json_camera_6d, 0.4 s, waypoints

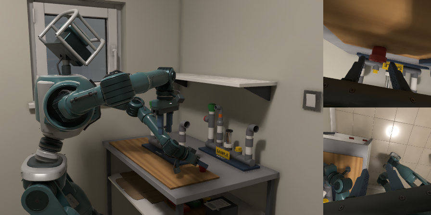R 13 87 1152, -1 99 17, -62 13 -77, 39. L 196 277 1485, 73 46 50, -49 -16 86, 53. Base. Camera 568, 1 -99 -17
{"right": {"position": [0.013, 0.087, 1.152], "rotation": [0.783, 0.112, -0.612, -0.622, 0.128, -0.773], "gripper": 0.039}, "left": {"position": [0.196, 0.277, 1.485], "rotation": [-0.469, 0.876, -0.110, -0.492, -0.156, 0.857], "gripper": 0.053}, "base": [0.000, 0.000, 0.000]}

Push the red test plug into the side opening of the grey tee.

{"right": {"position": [0.012, 0.087, 1.153], "rotation": [0.783, 0.112, -0.612, -0.622, 0.128, -0.773], "gripper": 0.039}, "left": {"position": [0.199, 0.281, 1.487], "rotation": [-0.469, 0.877, -0.109, -0.490, -0.155, 0.858], "gripper": 0.013}, "base": [0.000, 0.000, 0.000]}
